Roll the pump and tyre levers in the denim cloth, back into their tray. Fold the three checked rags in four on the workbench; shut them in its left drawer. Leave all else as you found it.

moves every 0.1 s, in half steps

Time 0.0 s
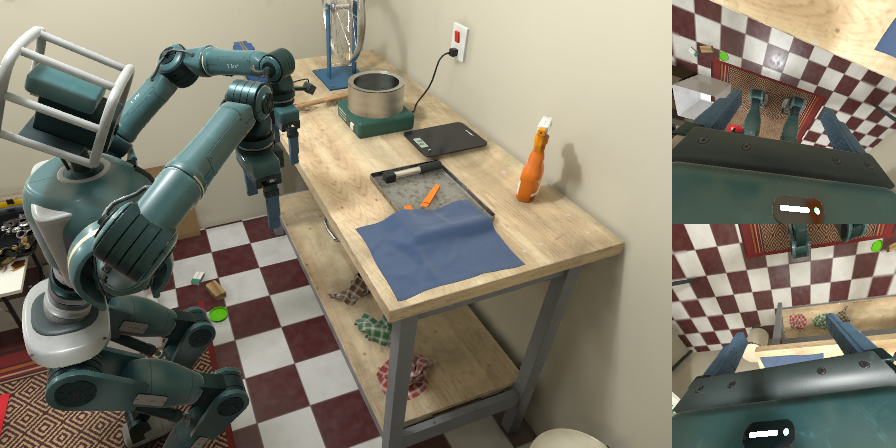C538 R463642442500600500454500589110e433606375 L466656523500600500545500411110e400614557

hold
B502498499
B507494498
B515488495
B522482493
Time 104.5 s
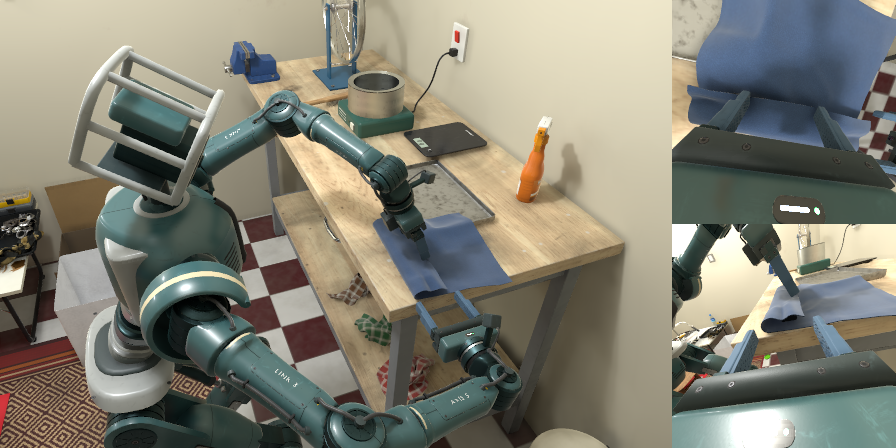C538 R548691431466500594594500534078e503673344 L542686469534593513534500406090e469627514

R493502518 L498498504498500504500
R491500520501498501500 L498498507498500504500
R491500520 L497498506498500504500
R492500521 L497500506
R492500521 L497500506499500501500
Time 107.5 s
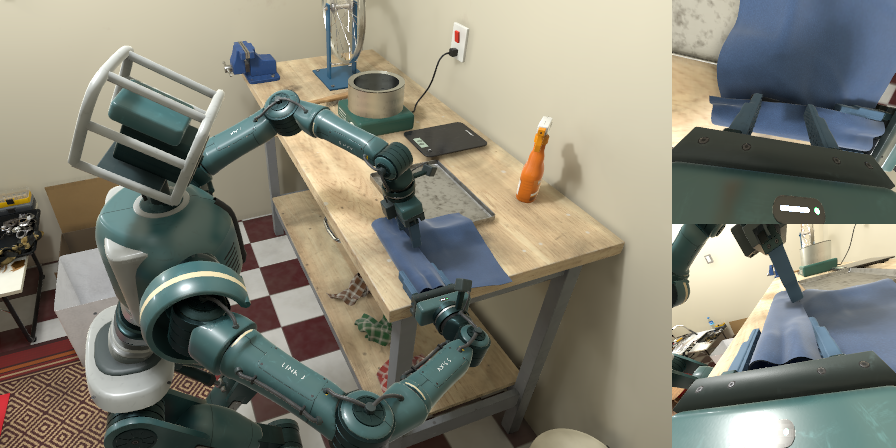C538 R540691453465499594594500535060e507675350 L540685475524597508534500406059e469628518

R500500500500500500495
R500500500500500500495
R500500500500500500495
R500500500500500500495
R500500500500500500495
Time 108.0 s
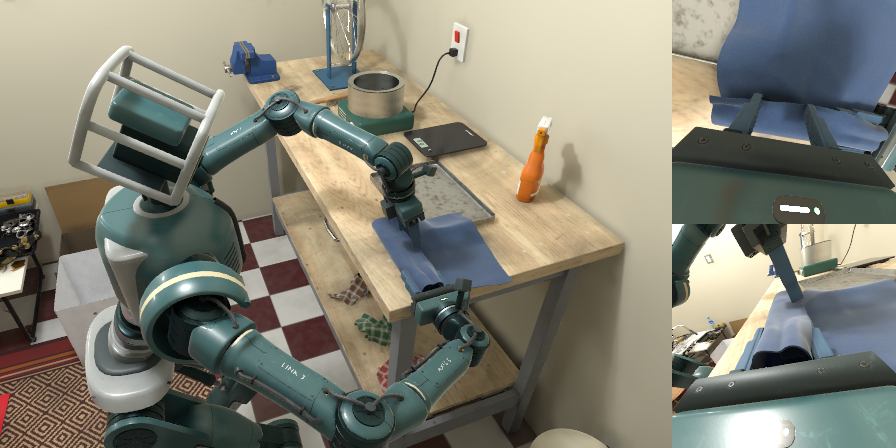C538 R540691453465499594594500535048e507675350 L540685475524597508534500406059e469628518

R500500500500500500495
R501502501500500500495
R501502501500500500495
R500500500
R500500500499500499495
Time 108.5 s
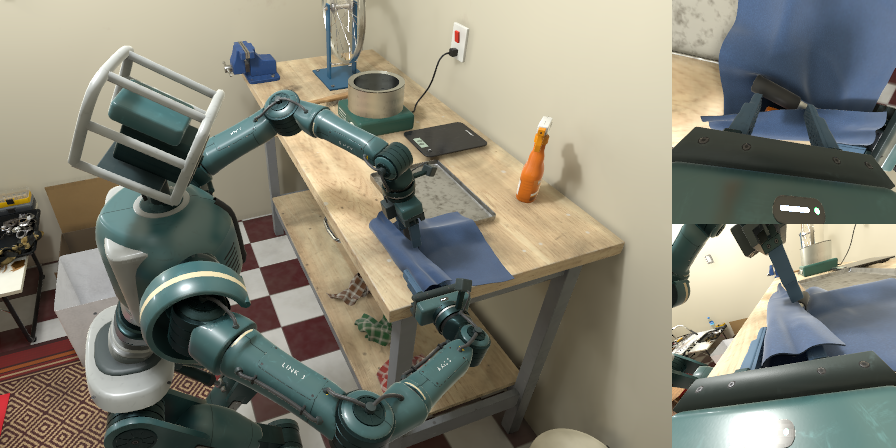C538 R540691453465500594594500535038e507675350 L540685475524597508534500406059e469628518

R500500500
R500502500500500500495
hold
R500500500500500500495
hold
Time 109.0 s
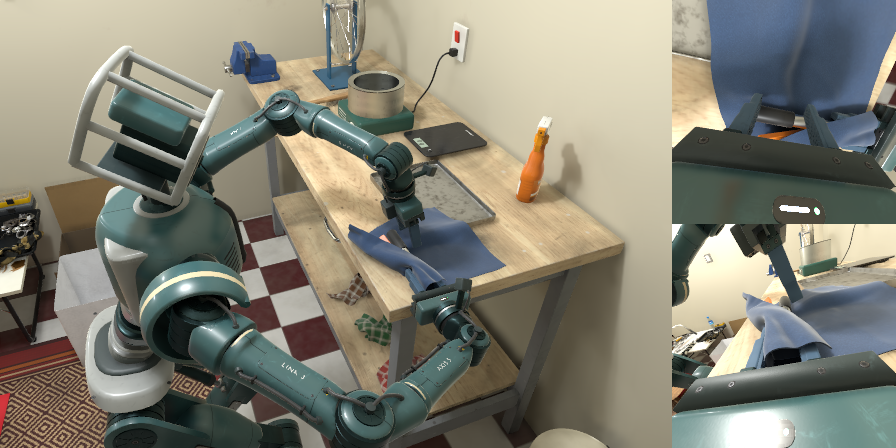C538 R540691453465500594594500535031e507675350 L540685475524597508534500406059e469628518

R500500500500500500495
hold
R500500500500500500495
hold
hold
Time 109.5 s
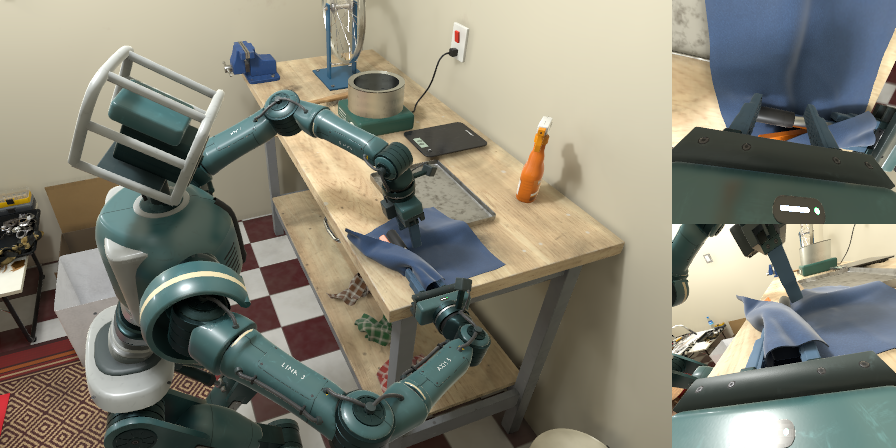C538 R540691453465500594594500535031e507675350 L540685475524597508534500406059e469628518

hold
hold
R501502501
hold
hold
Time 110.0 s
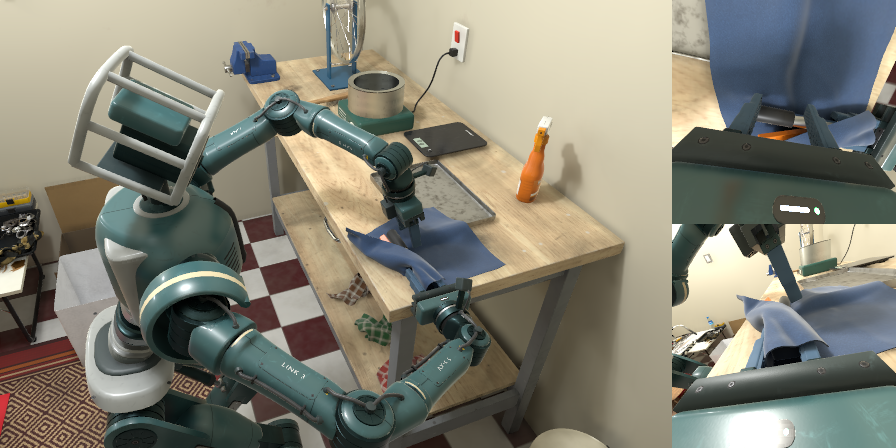C538 R540691453465500594594500535031e507675350 L540685475524597508534500406059e469628518

hold
hold
R503500500
hold
R500500500
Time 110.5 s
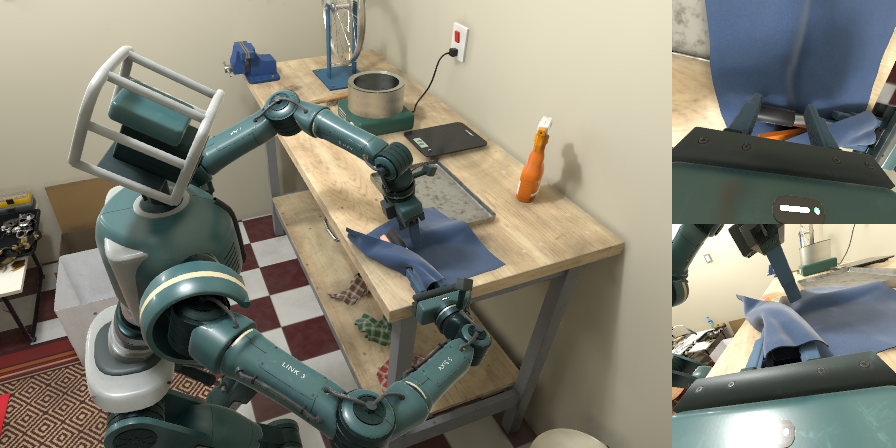C538 R540691453465500594594500535031e507675351 L540685475524597508534500406059e469628518

hold
hold
hold
hold
hold
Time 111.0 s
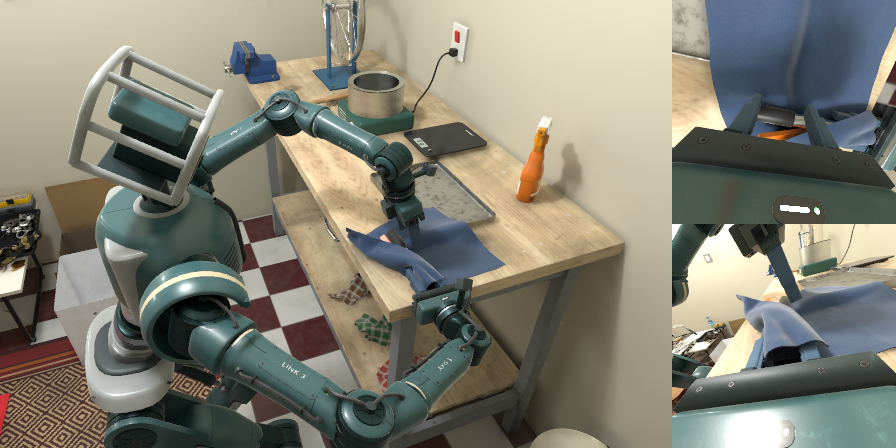C538 R540691453465500594594500535031e507675350 L540685475524597508534500406059e469628518

hold
hold
hold
hold
hold
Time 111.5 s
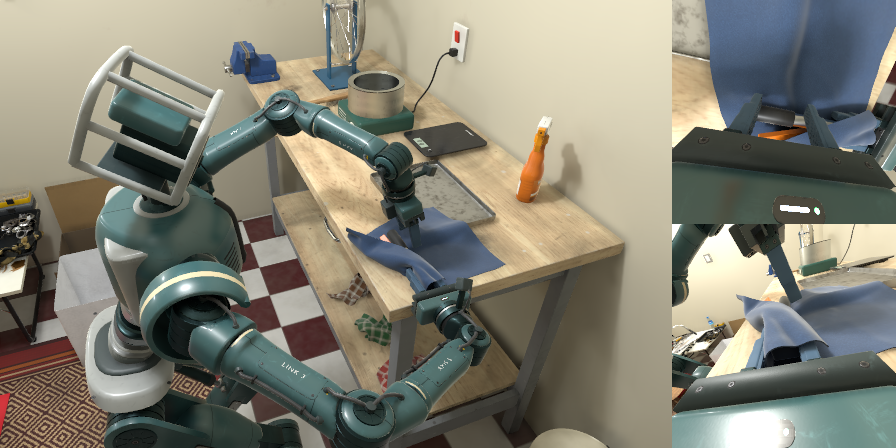C538 R540691453465500594594500535031e507675350 L540685475524597508534500406059e469628518

hold
hold
hold
hold
hold
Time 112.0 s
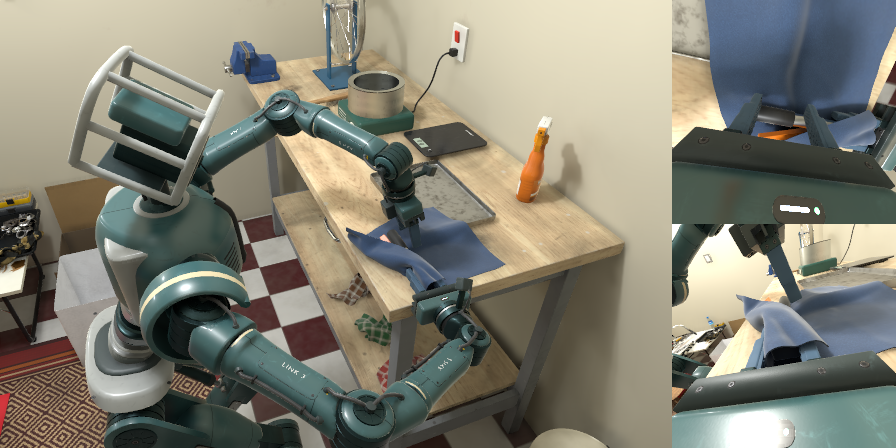C538 R540691453465500594594500535031e507675350 L540685475524597508534500406059e469628518

hold
hold
hold
hold
hold
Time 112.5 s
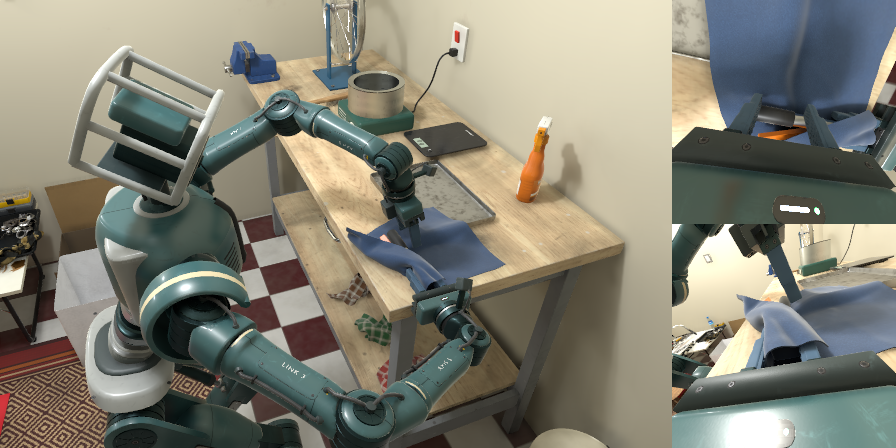C538 R540691453465500594594500535031e507675350 L540685475524597508534500406059e469628518

hold
hold
hold
hold
hold
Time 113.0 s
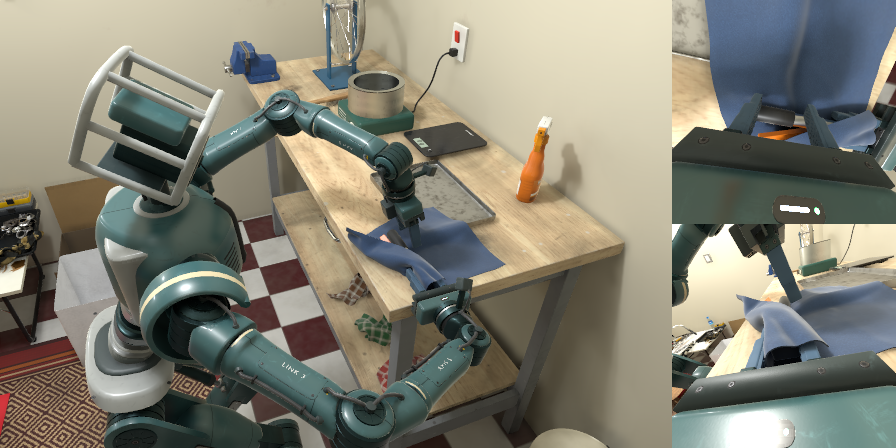C538 R540691453465500594594500535031e507675350 L540685475524597508534500406059e469628518

hold
hold
hold
hold
hold
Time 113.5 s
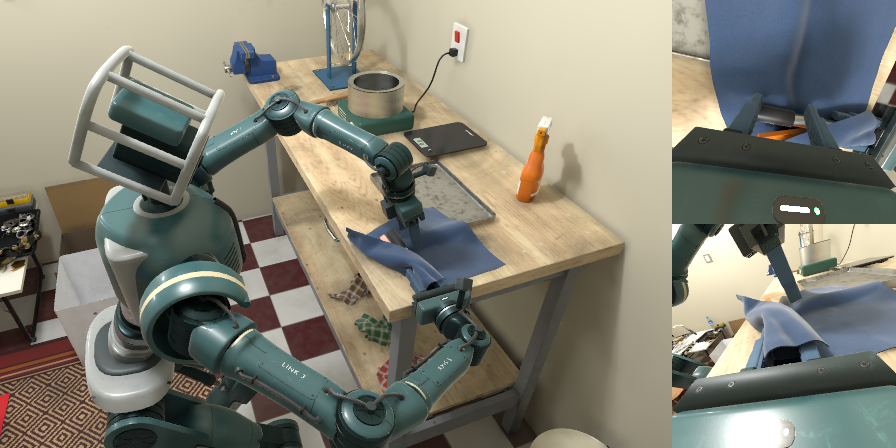C538 R540691453465500594594500535031e507675350 L540685475524597508534500406059e469628518

hold
hold
hold
hold
hold
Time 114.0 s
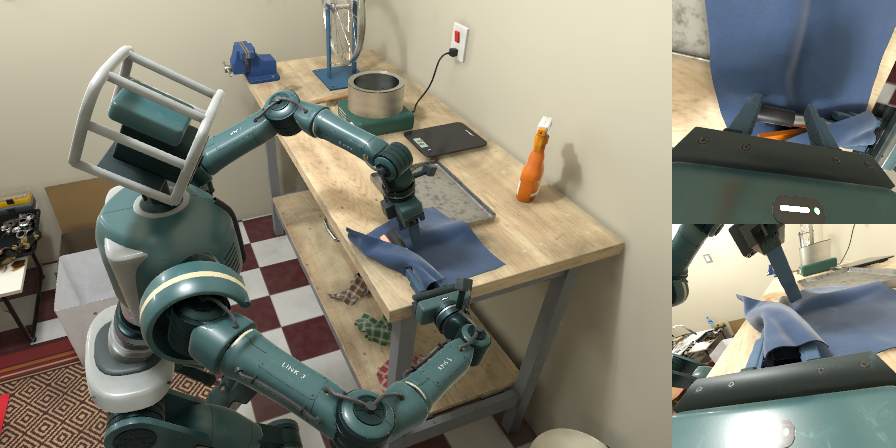C538 R540691453465500594594500535031e507675350 L540685475524597508534500406059e469628518

hold
hold
hold
L500494500501496501500
L501488501500492503500
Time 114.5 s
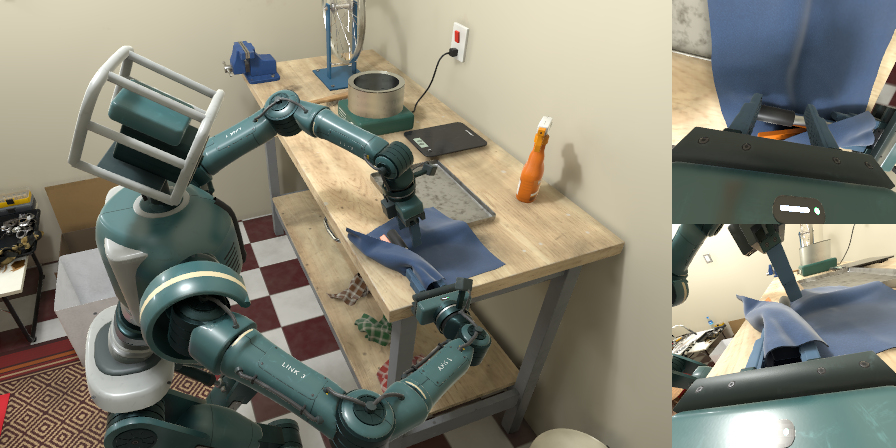C538 R540691453465500594594500535031e507675350 L540685475523597509536500407059e469628518

L501476504497486506500
L501468507496478510500
L498468507493472510500
L496476507493470507500e499488487
L496486507491470505500
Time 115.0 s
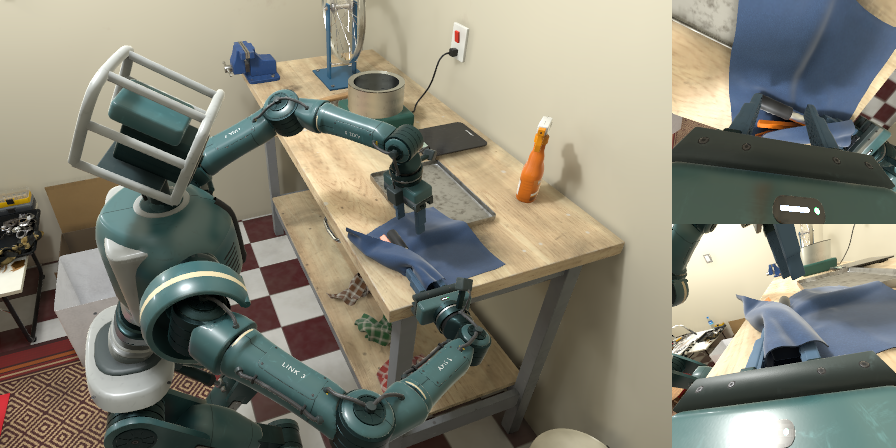C538 R540691453465500594594500535031e507675350 L540678477515599508555499416059e469626514

L497492503491470505500
L497496503490470504500
L496496501490470504500
L497496503491470503500
L497496503491470503500
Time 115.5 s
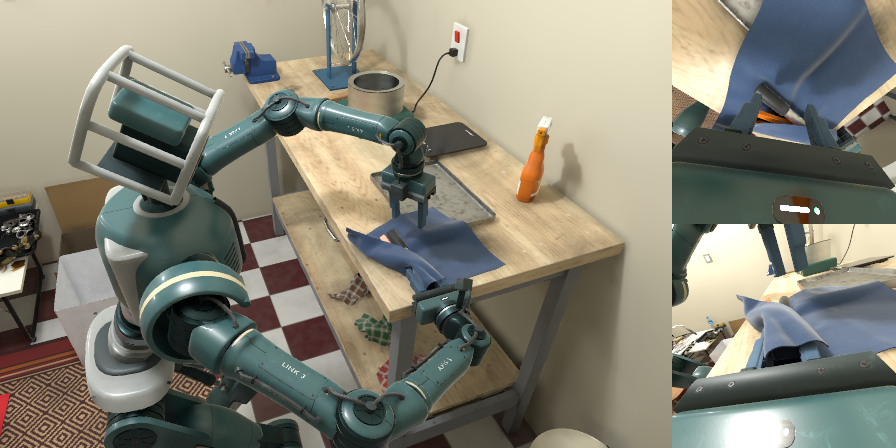C538 R540691453465500594594500535031e507675350 L539676477509600502578494438059e469626514

L496496504490470504500
L496496504490470504500
L496496504490470504500
L497496503489470503500
L496496501489468503500
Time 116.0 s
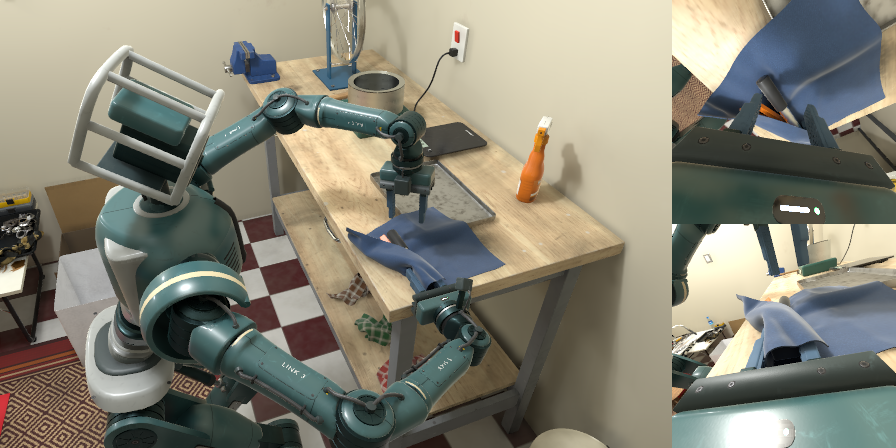C538 R540691453465500594594500535031e507675350 L538675478507600495592492461059e468627517

L494496503490468504500
L496496504490470504500
L496496504491470503500
L496496504491470503500
L496496504490470504500
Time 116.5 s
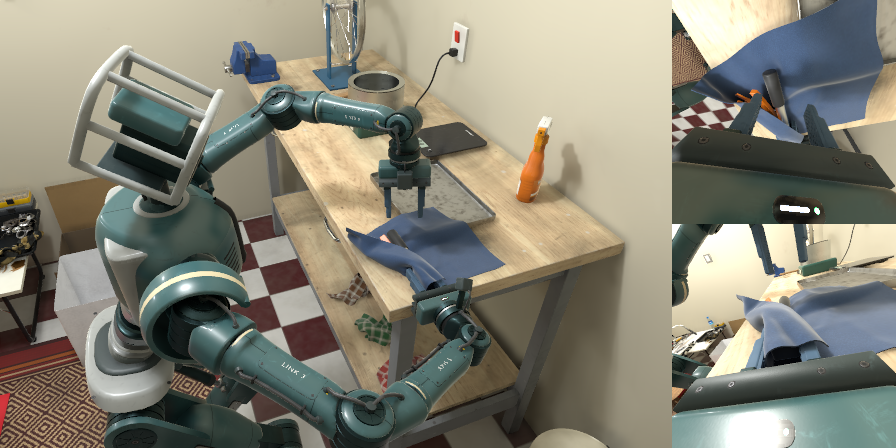C538 R540691453465500594594500535031e507675350 L536674479506599486600493494059e467626521

L497496503490470504500
L497496503490470504500e490492513
L496496504490470504500
L496496504490470504500
L498496504491472503500
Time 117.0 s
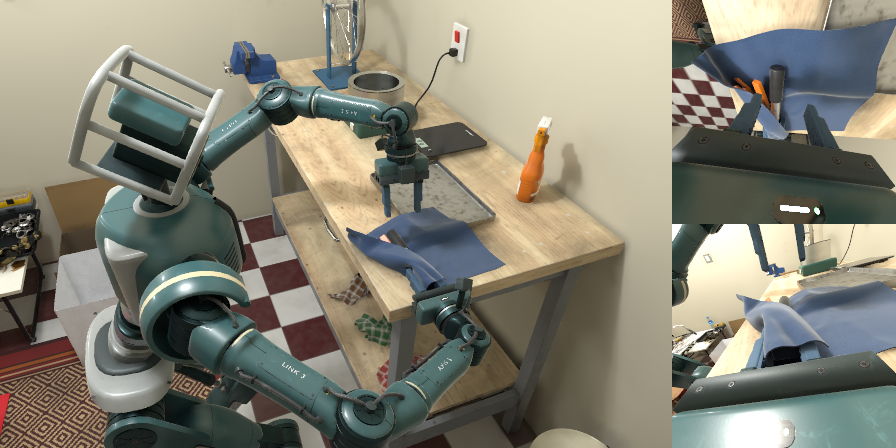C538 R540691453465500594594500535031e507675351 L535673480508597479597498523059e464625525

L497496503491476503500
L497498503493482501500
L500498503497490500500
hold
hold
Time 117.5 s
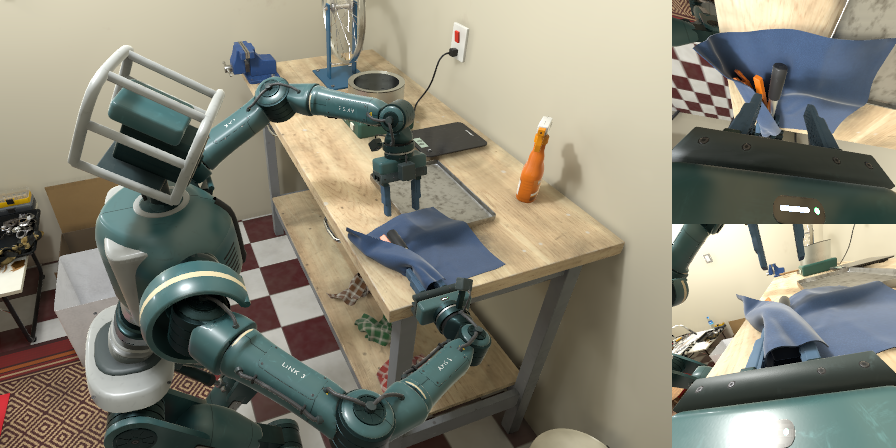C538 R540691453465500594594500535031e507675351 L535672481509597476594499535059e463624528

L500500500500500500500
hold
hold
hold
hold
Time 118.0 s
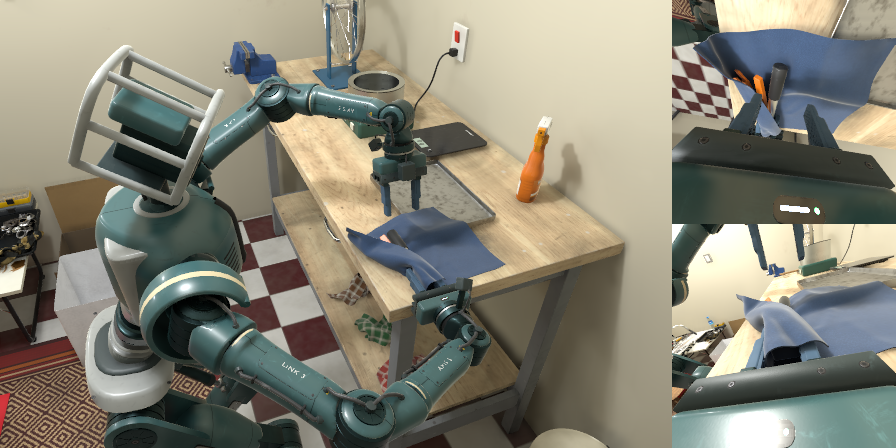C538 R540691453465500594594500535031e507675351 L535672481509597476594499535059e463624528

hold
hold
hold
hold
R500500500500500500529
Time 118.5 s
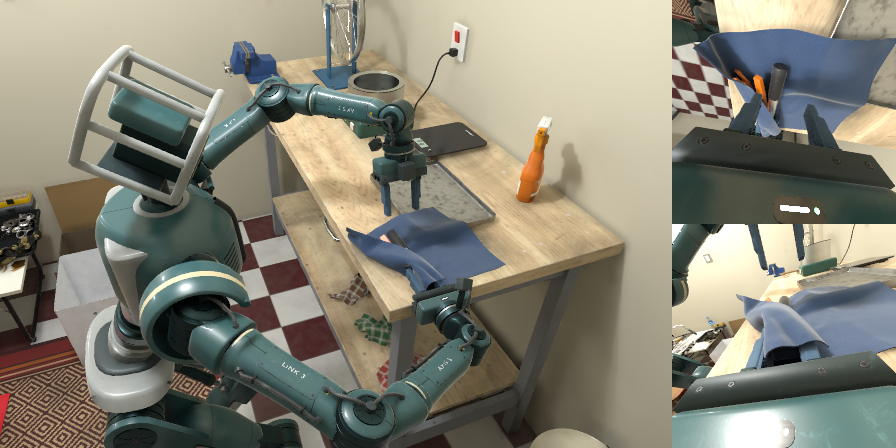C538 R540691453465500594594500535031e507675351 L535672481509597476594499535059e463624528

hold
hold
hold
hold
hold
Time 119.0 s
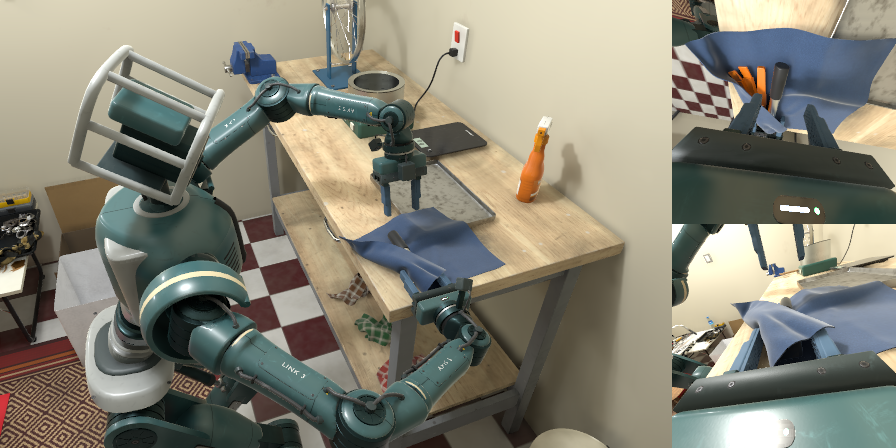C538 R540691453465500594594500535060e507675350 L535672481509597476594499535059e463624528

hold
hold
hold
hold
hold
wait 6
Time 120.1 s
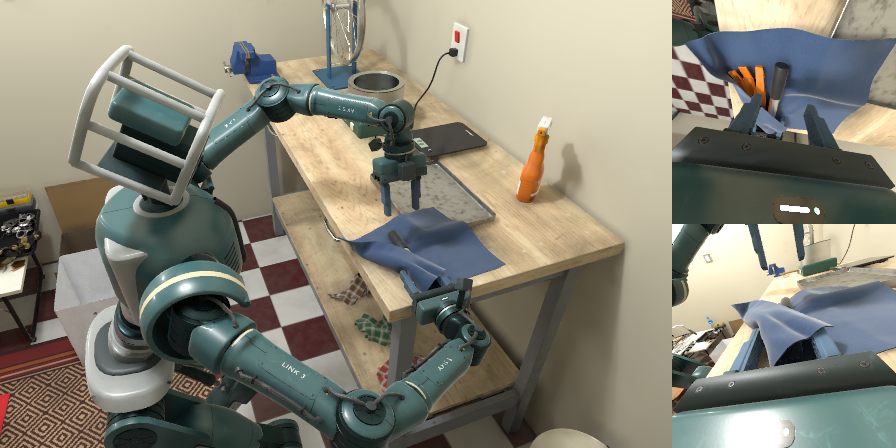C538 R540691453465500594594500535060e507675351 L535672481509597476594499535059e463624528

hold
hold
hold
hold
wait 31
R500500497
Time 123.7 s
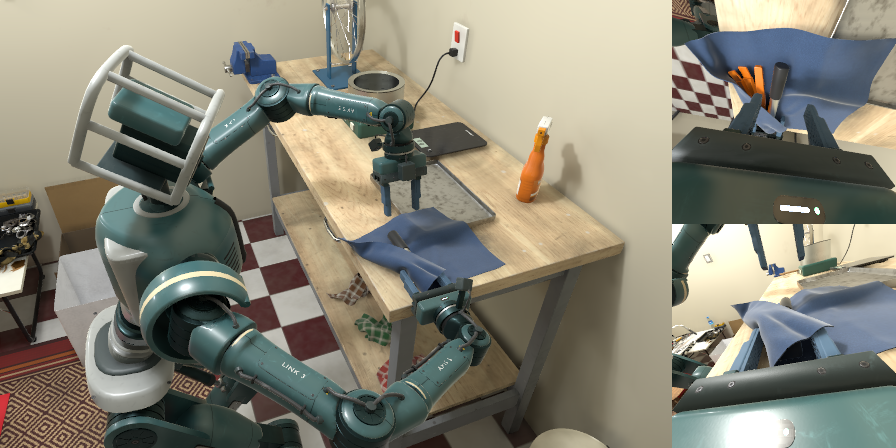C538 R540691453465500594594500535060e507675351 L535672481509597476594499535059e463624528

R502500493
R505500487
R507500482
R509500478
R508500476
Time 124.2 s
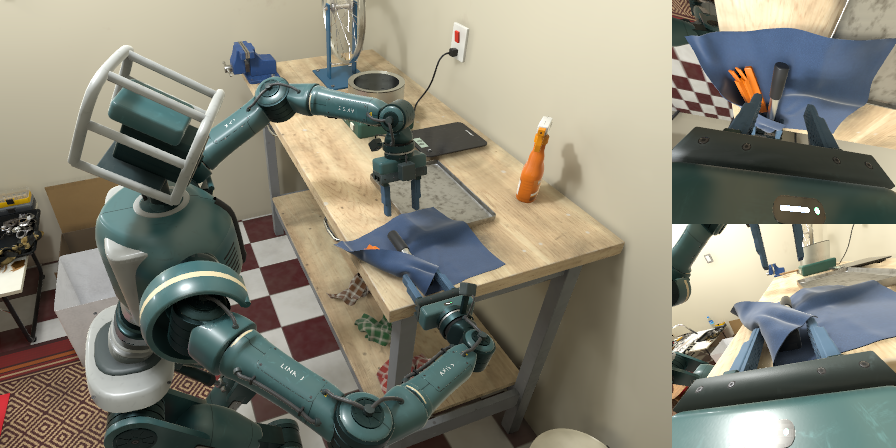C538 R541691450465500594594500535060e506675349 L535672481509597476594499535059e463624528

R508500476
R508500476
R509500475
R509500475
R508500476
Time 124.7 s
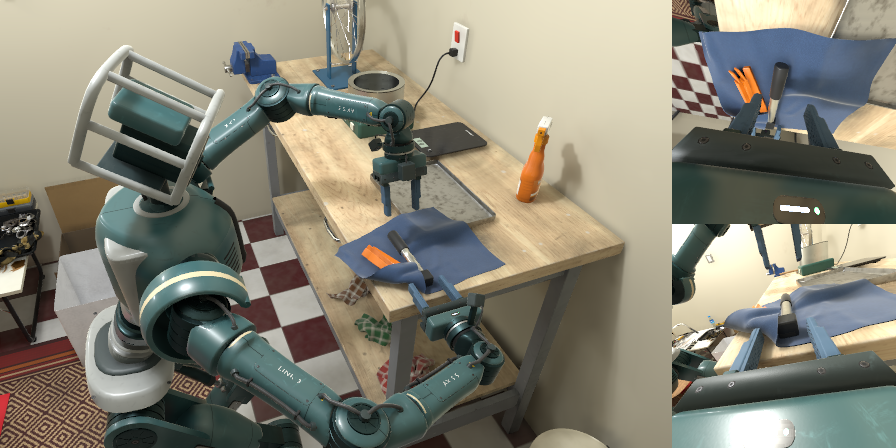C538 R544691442465500594594500535060e505674347 L535672481509597476594499535059e463624528

R508500476
R509500475e496492493
R509498475e496492493
R509498475e497494494
R509498472
